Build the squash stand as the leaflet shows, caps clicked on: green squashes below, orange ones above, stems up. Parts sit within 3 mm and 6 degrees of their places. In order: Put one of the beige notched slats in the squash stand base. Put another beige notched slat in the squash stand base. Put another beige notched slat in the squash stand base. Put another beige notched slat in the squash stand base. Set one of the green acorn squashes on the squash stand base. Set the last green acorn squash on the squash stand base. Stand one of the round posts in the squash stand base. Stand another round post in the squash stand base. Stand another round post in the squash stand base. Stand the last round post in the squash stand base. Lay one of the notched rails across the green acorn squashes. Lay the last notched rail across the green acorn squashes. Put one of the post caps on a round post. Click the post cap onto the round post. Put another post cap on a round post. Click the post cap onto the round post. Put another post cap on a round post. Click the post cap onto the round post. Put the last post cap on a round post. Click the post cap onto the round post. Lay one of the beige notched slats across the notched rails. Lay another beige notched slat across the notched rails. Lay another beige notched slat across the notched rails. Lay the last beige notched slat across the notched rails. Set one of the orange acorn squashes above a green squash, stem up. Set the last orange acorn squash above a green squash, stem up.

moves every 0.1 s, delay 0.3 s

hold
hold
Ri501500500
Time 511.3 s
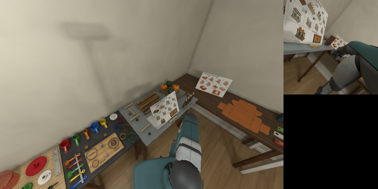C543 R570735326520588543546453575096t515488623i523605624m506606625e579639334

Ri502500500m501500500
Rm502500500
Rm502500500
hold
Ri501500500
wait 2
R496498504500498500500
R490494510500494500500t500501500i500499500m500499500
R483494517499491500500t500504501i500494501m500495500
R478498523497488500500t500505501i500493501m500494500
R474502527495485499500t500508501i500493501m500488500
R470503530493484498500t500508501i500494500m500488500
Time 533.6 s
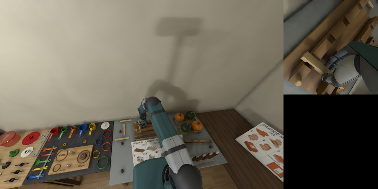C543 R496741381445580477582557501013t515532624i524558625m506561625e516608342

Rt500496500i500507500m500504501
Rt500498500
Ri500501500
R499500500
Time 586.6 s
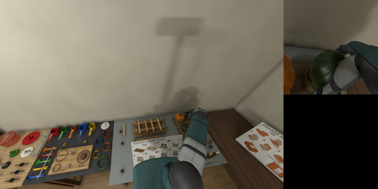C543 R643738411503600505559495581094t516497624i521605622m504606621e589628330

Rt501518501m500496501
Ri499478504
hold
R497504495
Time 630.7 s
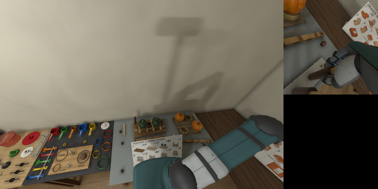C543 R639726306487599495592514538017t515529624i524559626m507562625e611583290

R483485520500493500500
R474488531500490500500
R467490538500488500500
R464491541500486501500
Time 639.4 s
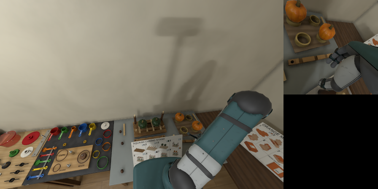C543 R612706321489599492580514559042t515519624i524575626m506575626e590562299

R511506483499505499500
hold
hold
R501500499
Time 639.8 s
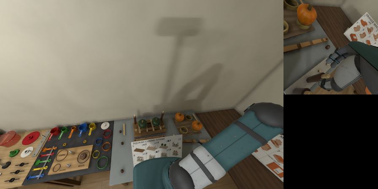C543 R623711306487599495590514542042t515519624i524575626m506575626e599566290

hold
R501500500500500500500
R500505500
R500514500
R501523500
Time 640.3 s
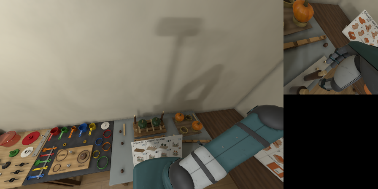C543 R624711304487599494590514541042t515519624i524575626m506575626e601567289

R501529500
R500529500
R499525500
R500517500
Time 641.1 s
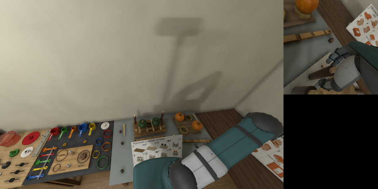C543 R624727304487599494590514541042t515519624i524575626m506575626e610583293

Rt500505501
Rt500505500i500494500m500494500
Rt500506500i499494500m500494500
Rt500506500i500494500m500494500
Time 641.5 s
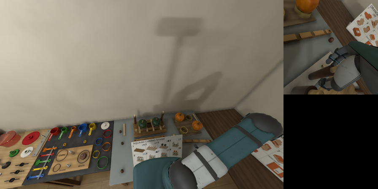C543 R624727304487599494590514541037t515521625i524572626m506572626e610583293

Rt500505500i500494500m500494500
Rt500506500i500493500m500494500
Rt500501500i500493500m500494500
Rt500505499i499497499m500498499
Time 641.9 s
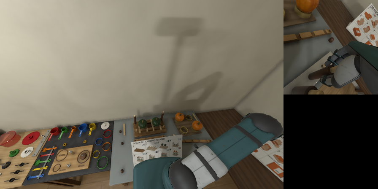C543 R624727304487599494590514541022t515528625i524565626m506565626e610583293

Rt501513496i499496498m500496497
Rt502521493i498494497m500494496
Rt501518494
Rt501513496m500493497
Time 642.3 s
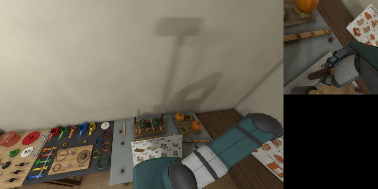C543 R624727304487599494590514541019t515528625i524561626m506562626e610583293

hold
hold
R500494500i499493498
R500487500
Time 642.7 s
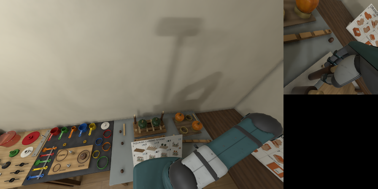C543 R624728304487599494590514541017t516530624i524562626m506563625e610583293

R499483500
R499482501500499500500
R495477508499496500500
R490473518499492500500
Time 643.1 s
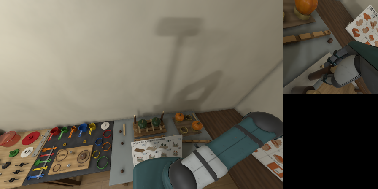C543 R624724304487599494590514541017t516530624i524562626m506563625e609581292

R482473531499487499500
R476474540499483498500
R471476545499482499500t501514496i499492497
R469478547500482499500t501516495i498491497m500492497
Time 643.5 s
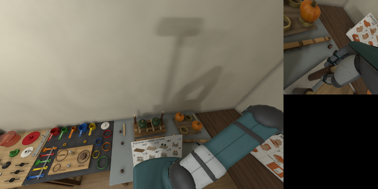C543 R621714309488599492587514548017t516530624i524562626m506563625e602571293

R466479547500481499500t501518494m500491496
R464480545500481499500
R460482543500482499500
R455484540500483500500
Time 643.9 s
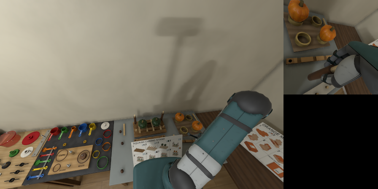C543 R612705324493599489574513566017t516530624i524561625m506562625e588562301

R450487534500483500500
R446490529500483500500
R443493523501484501500
R441497518500484501500
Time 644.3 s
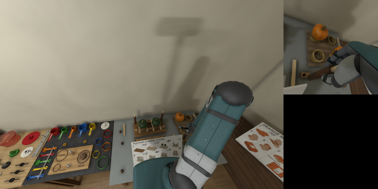C543 R597698341498599487554512583017t515531624i524561625m507563625e574556306

R439500513500484501500
R438502509500484502500
R437504505500485502500
R438506503500485502500
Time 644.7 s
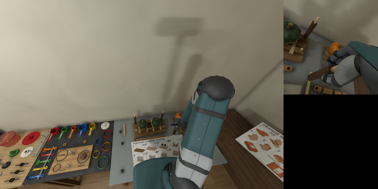C543 R575694351501599487532512594017t515531624i524561625m507563625e561553310

R438507501501485502500
R438507501501485502500
R437508501500485502500
R437508501500485502500
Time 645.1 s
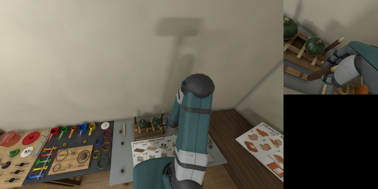C543 R551696353502599487510513599017t515531624i524561625m507563625e548553314

R438507504500485502500
R439507507500486502500
R439508512499487502500
R441508516499488501500
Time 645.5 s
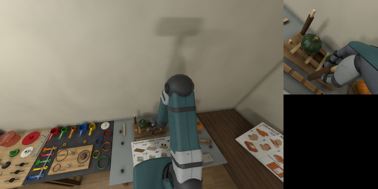C543 R524699354503599488485513598017t515531624i524561625m507563625e534556318

R443508521499489501500
R447508524500491501500
R459510521500493501500
R473511515500495500500
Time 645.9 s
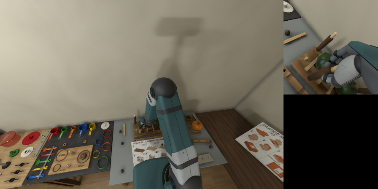C543 R500702360505599487467514593017t515531624i524561625m507563625e520560319

R486508507
hold
hold
hold
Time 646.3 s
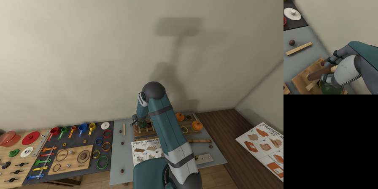C543 R486706368506599487458514590017t515531624i524562625m507563625e512567322

R500501500501500501500
R500504499504498501500
R500505498505497501500
R500505499
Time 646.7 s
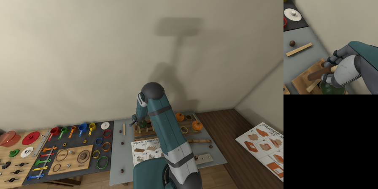C543 R485707368506599488458514590017t515531624i524562625m507563625e511568323

R500505500
R501506500
R501505500
R500505500
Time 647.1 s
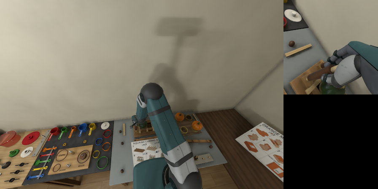C543 R485709368505600493456509589017t515531624i524562625m507563625e510570324

R500505500
R500505500t502517495i499491497m499490496
R500505500
R500505500
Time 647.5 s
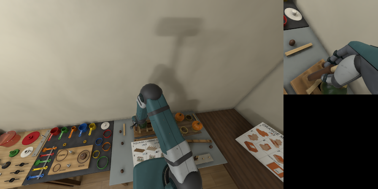C543 R485711368505600492456509589017t515531624i524562625m507563625e510572325

R500505500
R500505500
R501506500
R501506500
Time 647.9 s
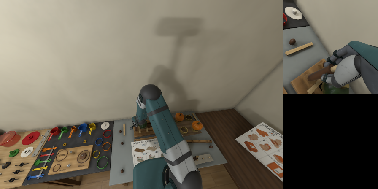C543 R485713368505600492456509589016t516531624i525561625m506562625e509573326

R500504500
hold
R500502500
hold
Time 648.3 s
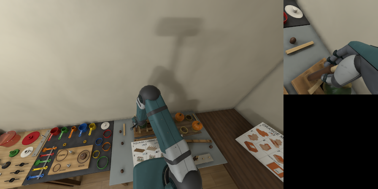C543 R485716368505600492456509589016t516531624i525561625m506562625e509576327

hold
R500500500
hold
hold
hold
R500500500
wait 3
Rt502515496i498493498m500492497
Rt501506499i499497499m500497499
Rt500499500i500501500m500501500
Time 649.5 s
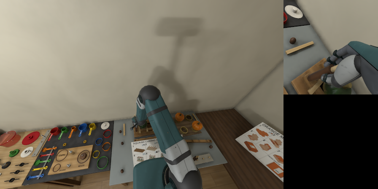C543 R485716368505600492456509589016t516531624i525561625m506562625e509576327

Rt500497500i500503500m500503500
Rt500496500i500505500m500505500
Rt500491500i500512500m500510500
Rt500493500i500509500
Rm500505500
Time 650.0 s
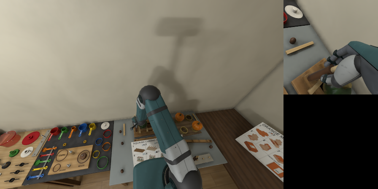C543 R485716368505600492456509589020t516528625i524563625m506564625e508576327

hold
hold
hold
hold
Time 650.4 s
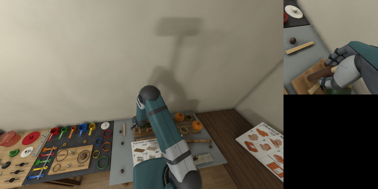C543 R485716368505600492456509589038t515521624i524573625m506573625e508576327

R500494500
R500488500
R501482499
R501480499
R500478500
R501477500
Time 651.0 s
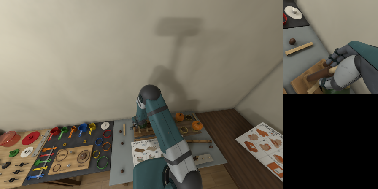C543 R485713368505600493456509589038t515520624i524573625m506573625e509574326

R508479498499502500500
R518481496498504499500
R532486492497506499500
R545491489497509499500m501501500
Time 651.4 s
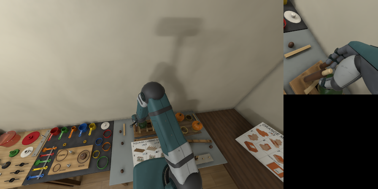C543 R485704368505600493456509589038t515520624i524573625m506573625e511566321

R552495488496511499500
R554496488496512498500t500499500i499501500
R554495488496512498500
R555493487496512498500
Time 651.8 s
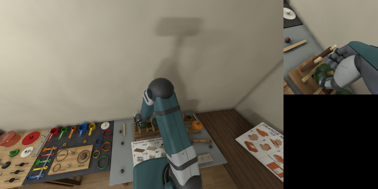C543 R497698365505599489464512593038t515520624i524573625m506573625e519559318

R556492487496513498500
R556491487497514499500
R556490488497514499500
R556490487496514499500t500499500i500501500m500501500
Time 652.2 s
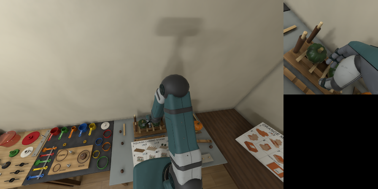C543 R519696359504598483481518597039t515520624i523574625m507574625e530554315

R557490486497514499500
R557490486497515499500
R557491484498515499500
R556493483498515499500
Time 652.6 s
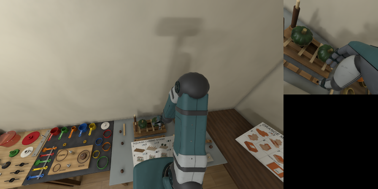C543 R541692353501597477502523597040t515520624i523574625m507574625e542550310

R556495481499516499500
R556496479499516499500
R556498476500516499500
R555501474501516498500
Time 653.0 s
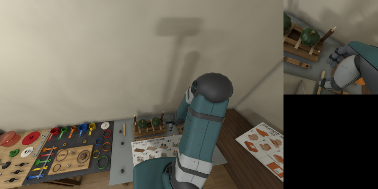C543 R562688346496597475523526594041t515519624i523575625m507575625e552547303

R554503472501516498500
R553506470502517497500
R551508468503517497500
R548510466503517496500
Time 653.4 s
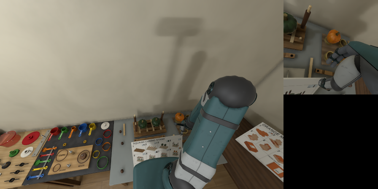C543 R583687337492597476545525586041t515519624i523575625m507575625e562546298

R546511463503517496500
R543513462504518495500
R540513461504518494500
R538513460504517494500
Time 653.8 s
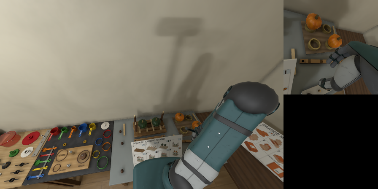C543 R603690325490598482565520573041t515519624i523575625m507575625e574548293

R535512460504517494500
R532511460504517494500
R530510460505517494500
R528509462505517493500
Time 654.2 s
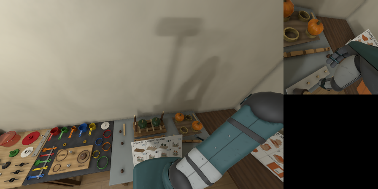C543 R619695310492599490583512555041t515519624i523575625m507575625e586553288

R524507467504514494500
R519506473503511496500
R511503484501506498500
R504501493500502499500
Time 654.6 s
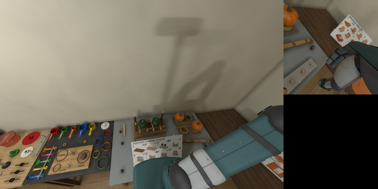C543 R629699297498600497593503536041t515519624i523575625m507575625e596559280

hold
hold
hold
hold
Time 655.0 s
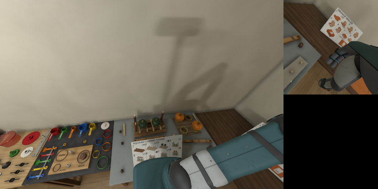C543 R636701289502600501597497523041t515519624i523575625m507575625e600561276

B499500504
B497500515
B495500532
R500500500 B493500548
B490499560
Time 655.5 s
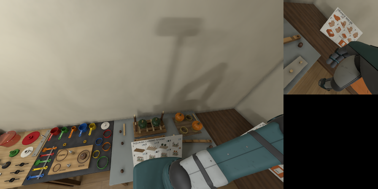C543 R636701288503600501597497523041t515519624i523575625m507575625e600561276

B489499567
R499500500 B488499570
B489499569
B490499563
